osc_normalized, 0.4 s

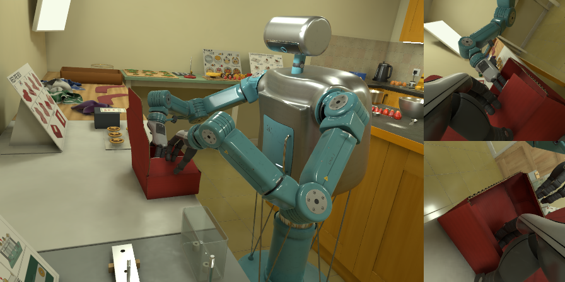R 584 -93 24, 34 -8 -94, -10 99 -11, 56, tips 15 11 124, 21 82 125, 4 83 125. L 552 94 99, 34 -28 -90, -5 95 -31, 36, tips 16 -17 125, 21 -68 125, 4 -68 125. Base. Camera 784 923 458, -36 -88 -31, -93 35 10

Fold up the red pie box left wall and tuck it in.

[0.000, 0.000, 0.000, 0.000, 0.000, 0.000, -0.20, 0.000, 0.000, 0.000, 0.000, 0.000, 0.000, 0.000, 0.000, 0.000, 0.062, 0.034, -0.030, -0.002, -0.033, 0.010, 0.07, -0.004, -0.004, 0.001, -0.007, -0.059, -0.004, 0.000, -0.036, 0.000, 0.000, 0.000, 0.000]
